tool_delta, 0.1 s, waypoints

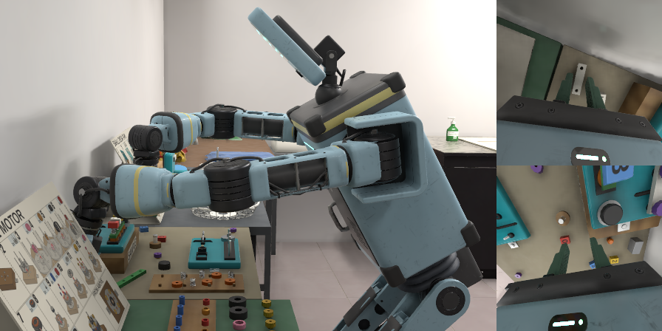R -278 407 1641, 0 100 0, -100 0 -5, 40. L -390 474 1270, -30 95 -6, -20 0 98, 25. Base. Camera 1297, 0 16 99, 100 -2 0

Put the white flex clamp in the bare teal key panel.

R500500499500500500501 L497500509500500500475 B500500500
